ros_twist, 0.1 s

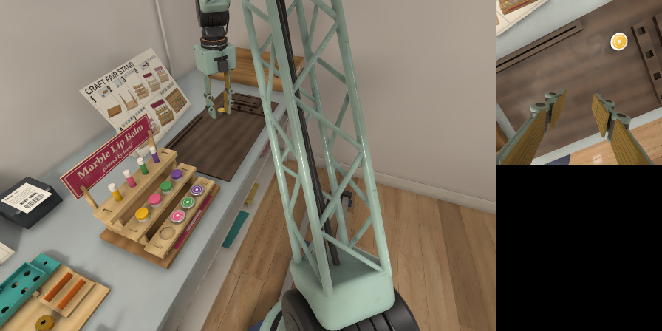R 792 -278 925, -2 1 -100, -6 -100 -1, 54. Base. Head -38 44. Camera 45 160 1443, 57 -44 -70, -61 -79 0

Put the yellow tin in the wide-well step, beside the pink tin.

twist: {linear: {x: 0.184, y: -0.131, z: -0.042}, angular: {x: 0.00, y: 0.00, z: 0.00}}
gripper: {position: 0.054}
cmd_vel: {linear: {x: 0.000, y: 0.000}, angular: {z: 0.00}}
head: {pan: 0.00, tilt: 0.00}
